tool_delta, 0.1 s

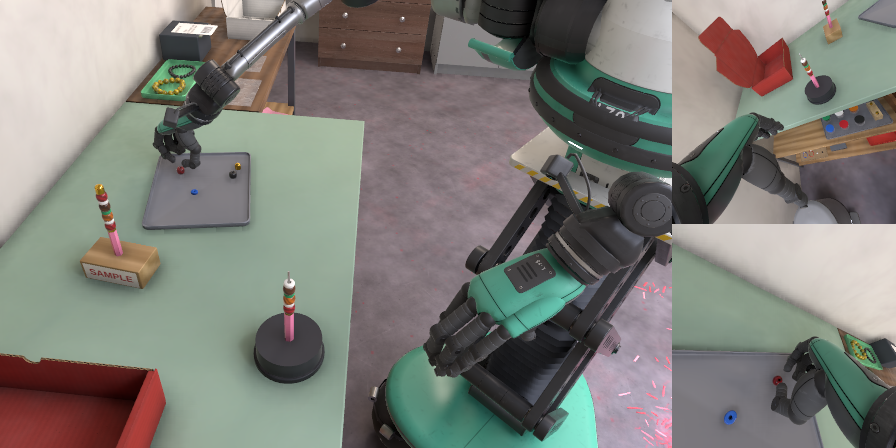R -285 596 885, 1 100 -1, -88 1 47, 9, tips 18 30 106, 18 64 108, 6 43 74, -10 40 66, -21 39 59. L 187 471 371, -1 100 0, 97 1 23, 96, tips 15 12 123, 21 -106 124, 4 -106 125, -13 -107 122, -28 -104 102. Camera 617, 3 64 77, 100 -5 0

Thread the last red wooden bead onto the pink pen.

R499500508500500500499t500500500i500500500m500500500r500500500l500500499
